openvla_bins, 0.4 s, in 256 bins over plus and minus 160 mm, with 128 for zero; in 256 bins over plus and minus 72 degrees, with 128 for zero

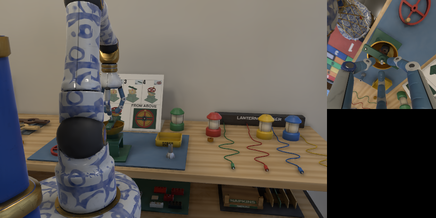R -204 5 1086, -1 98 22, 4 -22 97, 32, tips 0 -24 147, 21 12 146, -20 12 146. Base. Camera 503, 0 -96 -28

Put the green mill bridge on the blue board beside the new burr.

128 149 135 128 128 127 57 128 128 128 128 128 128 128 128 128 128 128 128
